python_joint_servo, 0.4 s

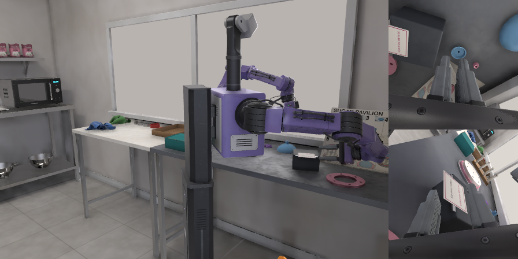R joints 87 23 61 63 37 -115 37, 453 -38 105, -72 68 -17, 22 45 87, 40. L joints 147 54 46 131 -48 -80 67, 413 180 195, 19 -7 -98, 33 94 0, 12. Torso joints 703. Base. Camera -310 -1245 505, 15 97 -21, 99 -16 -2
right.servo_j([1.526, 0.406, 1.064, 1.098, 0.647, -1.999, 0.652])
right.gripper.move(0.040)
left.servo_j([2.568, 0.945, 0.808, 2.280, -0.839, -1.401, 1.166])
left.gripper.move(0.012)
torso.move(0.703)
base.move(0.000, 0.000, 0.000)

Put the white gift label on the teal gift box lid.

right.servo_j([1.512, 0.398, 1.058, 1.101, 0.637, -1.978, 0.629])
